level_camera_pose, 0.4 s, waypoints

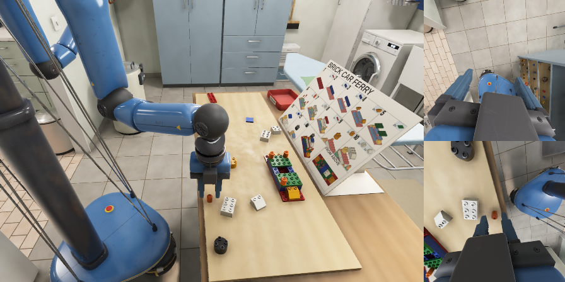R 4 478 398, 0 100 0, -100 0 0, 31. L -505 372 1153, 8 98 20, 96 -2 -27, 94. Base. Camera 531, 1 61 79, 100 -2 0
R501620350500600500400500500031 L374593538508598520596498473094 B500500500

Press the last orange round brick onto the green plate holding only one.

R501621350500600500400500499031
